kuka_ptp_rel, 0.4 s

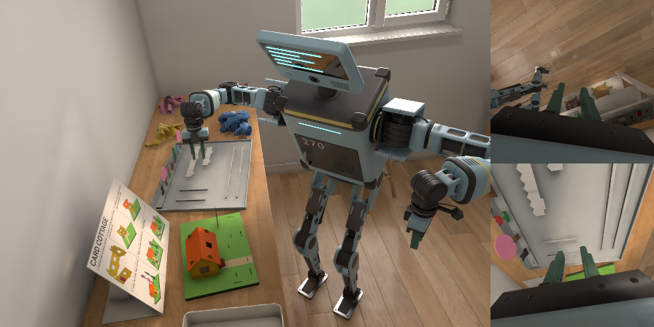R joints 143 111 -108 124 -89 90 -25, 315 -499 154, 16 13 -98, -65 76 0, 31. L joints 125 93 -97 132 -89 92 -51, 331 417 152, 0 0 -100, 100 0 0, 30. Torso joints 418. Base. Camera 1228 554 1036, -62 -54 -57, -60 79 -10

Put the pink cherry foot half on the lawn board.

R: PTP_REL {A1 -1.56, A2 10.45, A3 7.81, A4 -7.93, A5 -0.18, A6 6.67, A7 -15.63}
L: PTP_REL {A1 0.12, A2 -0.01, A3 0.12, A4 0.02, A5 0.10, A6 0.13, A7 0.04}
